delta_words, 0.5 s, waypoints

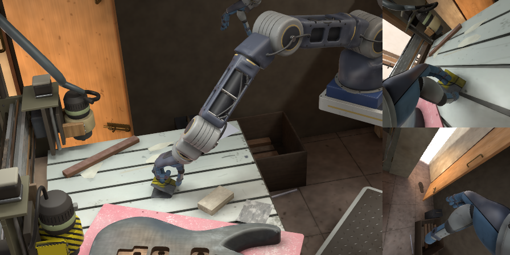R 83 915 1936, 0 100 0, -82 0 57, 81, tips 13 -10 103, 18 89 104, 3 90 105, -11 90 102. L -133 1073 1356, -3 100 1, 90 3 -43, 30, tips 13 -18 104, 20 -60 105, 5 -60 105, -8 -34 55. Camera 1914, -4 55 83, 100 7 0

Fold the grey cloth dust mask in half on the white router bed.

R right 0 tipaway 0 L left 3 up 18 away 2 tipnear 1 tipright 1 close 1t500499500i500500500m500500500r500499500
